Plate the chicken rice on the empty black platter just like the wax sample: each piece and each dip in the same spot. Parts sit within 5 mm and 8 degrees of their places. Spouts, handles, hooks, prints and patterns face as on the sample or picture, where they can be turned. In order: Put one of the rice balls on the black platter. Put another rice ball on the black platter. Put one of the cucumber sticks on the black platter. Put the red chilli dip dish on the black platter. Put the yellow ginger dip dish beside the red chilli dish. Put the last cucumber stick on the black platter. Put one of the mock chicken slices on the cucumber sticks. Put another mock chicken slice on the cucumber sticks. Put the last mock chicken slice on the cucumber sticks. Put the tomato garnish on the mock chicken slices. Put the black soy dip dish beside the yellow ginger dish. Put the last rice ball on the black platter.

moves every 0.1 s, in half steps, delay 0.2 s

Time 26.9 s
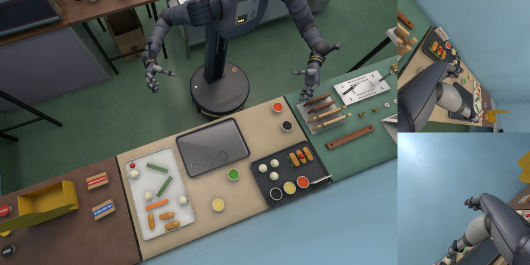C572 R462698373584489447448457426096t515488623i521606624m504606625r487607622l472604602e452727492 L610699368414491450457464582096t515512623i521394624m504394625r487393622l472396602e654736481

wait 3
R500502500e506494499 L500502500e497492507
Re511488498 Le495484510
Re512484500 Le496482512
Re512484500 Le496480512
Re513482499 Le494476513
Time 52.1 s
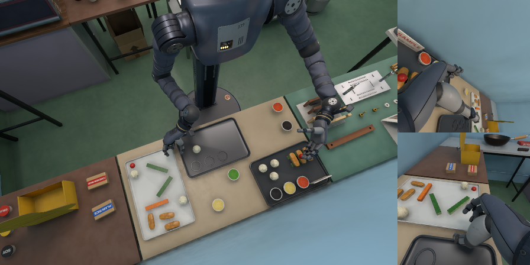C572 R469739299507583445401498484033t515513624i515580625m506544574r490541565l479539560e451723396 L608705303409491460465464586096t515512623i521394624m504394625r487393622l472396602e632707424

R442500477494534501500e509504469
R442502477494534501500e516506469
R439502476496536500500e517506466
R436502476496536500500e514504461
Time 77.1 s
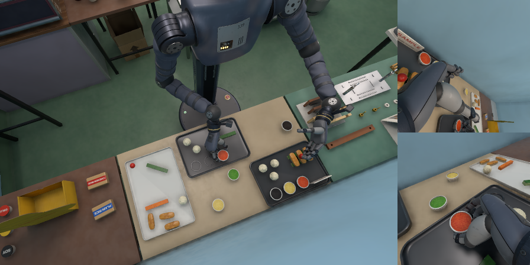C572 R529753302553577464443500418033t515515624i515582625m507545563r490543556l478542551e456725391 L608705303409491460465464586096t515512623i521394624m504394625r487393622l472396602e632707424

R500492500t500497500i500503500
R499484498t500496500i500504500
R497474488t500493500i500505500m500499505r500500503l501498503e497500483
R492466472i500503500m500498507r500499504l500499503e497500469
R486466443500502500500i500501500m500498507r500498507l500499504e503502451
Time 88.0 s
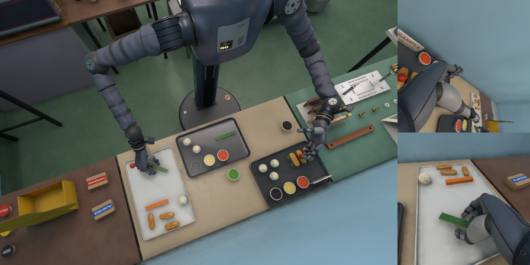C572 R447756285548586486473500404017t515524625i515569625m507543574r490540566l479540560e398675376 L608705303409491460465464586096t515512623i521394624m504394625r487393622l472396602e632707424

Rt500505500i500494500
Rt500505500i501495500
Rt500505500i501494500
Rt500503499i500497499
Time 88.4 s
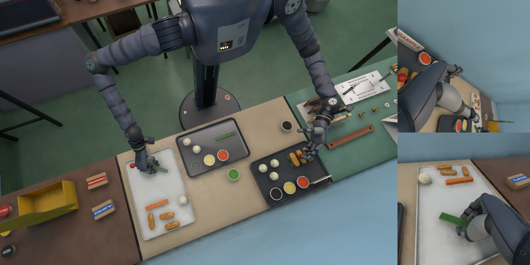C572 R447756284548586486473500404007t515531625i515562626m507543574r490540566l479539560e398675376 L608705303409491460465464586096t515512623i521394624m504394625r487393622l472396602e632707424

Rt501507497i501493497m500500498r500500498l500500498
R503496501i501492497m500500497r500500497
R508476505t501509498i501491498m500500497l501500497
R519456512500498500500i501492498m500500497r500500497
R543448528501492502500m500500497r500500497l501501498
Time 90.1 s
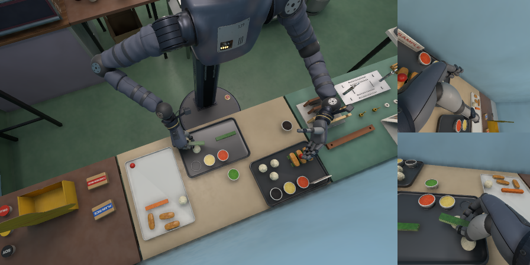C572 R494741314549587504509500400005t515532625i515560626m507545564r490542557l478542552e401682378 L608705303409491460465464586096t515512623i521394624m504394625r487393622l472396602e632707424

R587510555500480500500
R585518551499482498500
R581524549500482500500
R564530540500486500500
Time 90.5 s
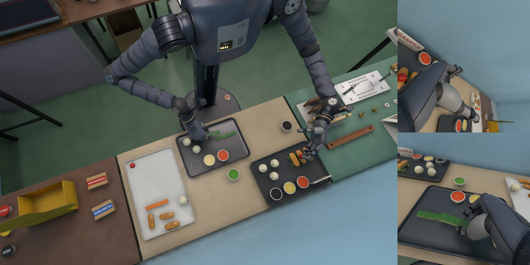C572 R514742326548587512525500403005t515532625i515560626m507545564r490542557l478542552e410696376 L608705303409491460465464586096t515512623i521394624m504394625r487393622l472396602e632707424

R545534529502490499500
R527532517502494499500
R511524507
R501514502500498500500
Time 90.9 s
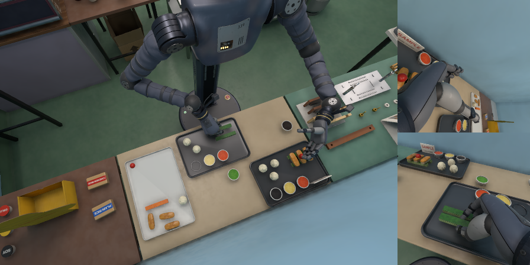C572 R528749335546587518535500406005t515532625i515560626m507545564r490542557l478542552e421707378 L608705303409491460465464586096t515512623i521394624m504394625r487393622l472396602e632707424

hold
hold
R500500500
hold
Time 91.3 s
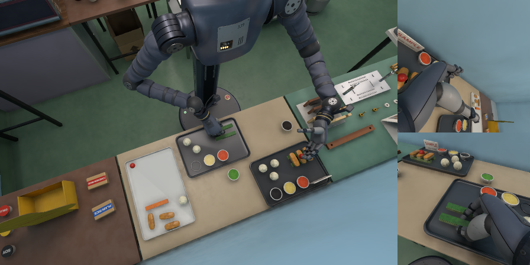C572 R530752336546587519537500407005t515532625i515560626m507545564r490542557l478542552e422708379 L608705303409491460465464586096t515512623i521394624m504394625r487393622l472396602e632707424

R500506500500504500500
R501510502500506500500
R501510502
R500508500500502500500
hold
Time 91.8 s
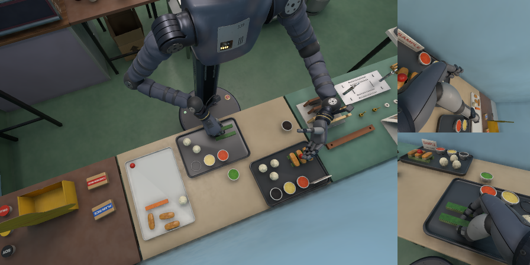C572 R530754336547587518535500406005t515532625i515560626m507545564r490542557l478542552e423709381 L608705303409491460465464586096t515512623i521394624m504394625r487393622l472396602e632707424

hold
Rt501506498i501494498
R500500500t500502500i500498500
Rt500499500i500501500
R500498500t500498500i500502500
R500492500t500497500i500503500
R500484500t500496500i499504500e495496491
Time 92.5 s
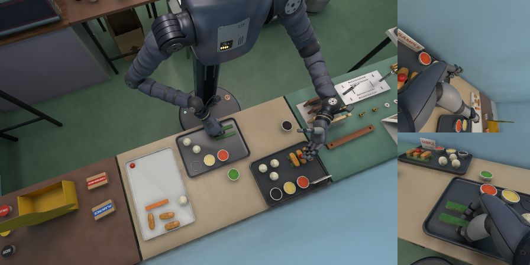C572 R530754336547587517534500406007t515531625i515562626m507545564r490542557l478542552e423710381 L608705303409491460465464586096t515512623i521394624m504394625r487393622l472396602e632707424

R500474500t500496500i499505500m500500502r500500503l500499502e494494490
R500468500m500497504r500499504l501498505e495494491
R500478500m500497505l500499504e497496495
R500492500m500498504l500500503e499500498
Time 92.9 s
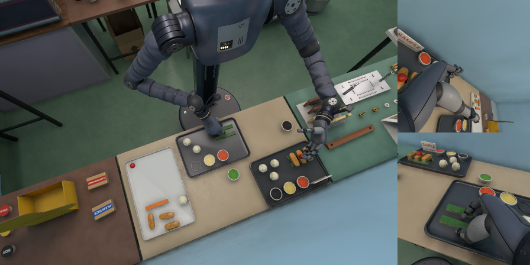C572 R530750336547587517534500406014t515527625i515566626m507544566r490542559l478541553e423709380 L608705303409491460465464586096t515512623i521394624m504394625r487393622l472396602e632707424

Rr500500502l500500502
Rm499500502
R499496498t500497500i500502500m499500502r500500502
R488484484499502498500t500489500i500511500r500500502l500500501
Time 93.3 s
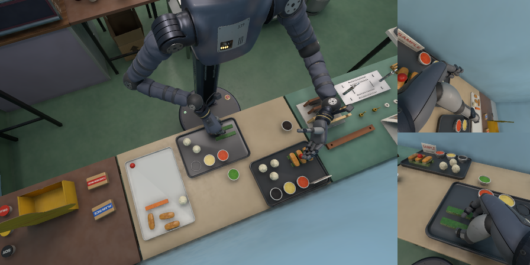C572 R530748336547587517534500406014t515526625i515568626m507542570r490541562l478540558e423709379 L608705303409491460465464586096t515512623i521394624m504394625r487393622l472396602e632707424

R475474463499506498500t500481500i500518500m500501502r500500502
R457474442500518500500t500476500i500524500r500500502
R445478426499532498500m500502502l501499501
R443486422499538498500r500499501e488490507
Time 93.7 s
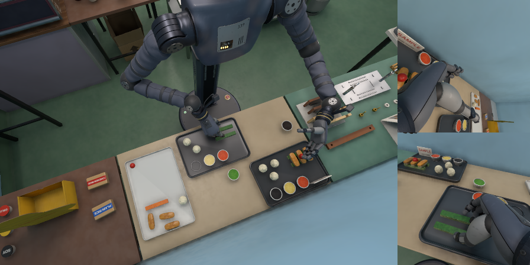C572 R526744331548586515530500405035t515512625i515582626m506542572r490541565l478540559e420706377 L608705303409491460465464586096t515512623i521394624m504394625r487393622l472396602e632707424

R444490424499538498500e495498508
R448494426499538498500e506508513
R450498430499538498500e514514515
R452498433497538499500e520518514
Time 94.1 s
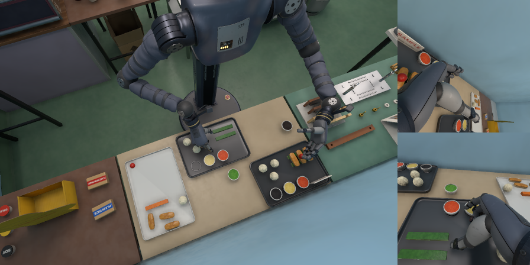C572 R514741313552586501503499400056t515498625i515595626m506544574r490540566l479539560e418704378 L608705303409491460465464586096t515512623i521394624m504394625r487393622l472396602e632707424

R454498436496538498500e525524510
R454498436496538498500
R455498438499538498500
R458498439499538498500
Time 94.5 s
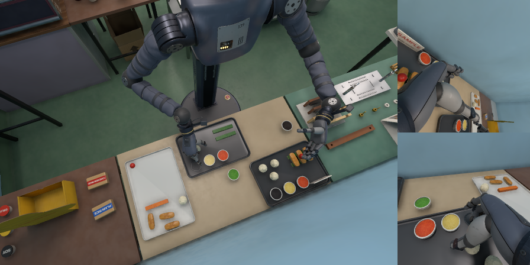C572 R503741298551585485474498403056t515498625i515595626m506544574r490540566l479539560e421708380 L608705303409491460465464586096t515512623i521394624m504394625r487393622l472396602e632707424

R458500439499538498500
R458502439499538498500
R458500439497538499500e542522477
R457500437497538499500
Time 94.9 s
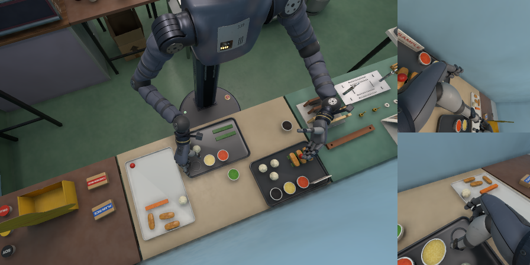C572 R493741284546584470448498415056t515498625i515595626m506544574r490540566l479539560e430714380 L608705303409491460465464586096t515512623i521394624m504394625r487393622l472396602e632707424

R457502437499538498500
R456502435499538498500
R457502433499538498500
R456502431499538498500e544504450
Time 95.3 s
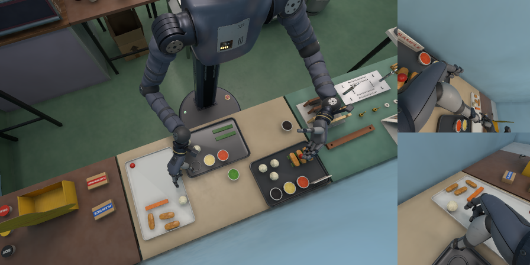C572 R483741269537583457426498433056t515498625i515595626m506544574r490540566l479539560e439719374 L608705303409491459465464586096t515512623i521394624m504394625r487393622l472396602e632707424

R455504429499538498500e540498443
R453506426499538498500
R452506421497536499500
R455508427497532499500
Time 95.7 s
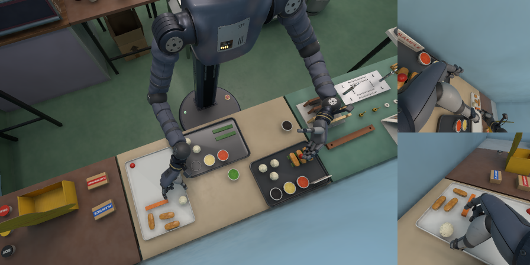C572 R473742253524582448410499457056t515498625i515595626m506544574r490540566l479539560e449720363 L608705303409491459465464586096t515512623i521394624m504394625r487393622l472396602e632707424

R464512437499526498500
R475514455499518498500
R487512471500510500500
R494506487
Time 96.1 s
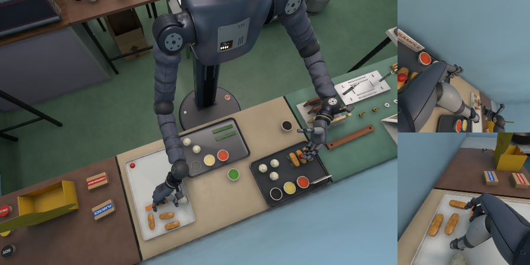C572 R463744238513581443402500478056t515498625i515595626m506544574r490540566l479539560e458717349 L608705303409491459465464586096t515512623i521394624m504394625r487393622l472396602e632707424

R498500497498502501500
hold
hold
R503516489
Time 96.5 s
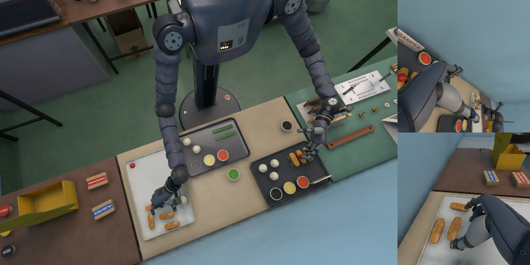C572 R462745235511581442402500482056t515498625i515595626m506544574r490540566l479539560e461716345 L608705303409491460465464586096t515512623i521394624m504394625r487393622l472396602e632707424

R505532478
R505538478
R504536484
R504528491
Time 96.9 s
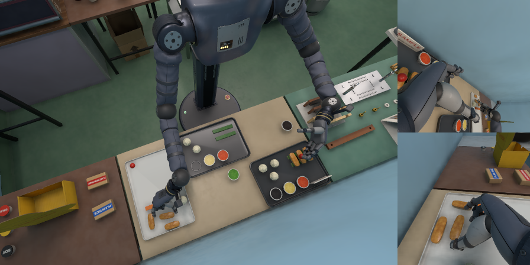C572 R463750232511581442402500481056t515498625i515595626m506544574r490540566l479539560e462715343 L608705303409491460465464586096t515512623i521394624m504394625r487393622l472396602e632707424

R501518497
R500508500
hold
hold
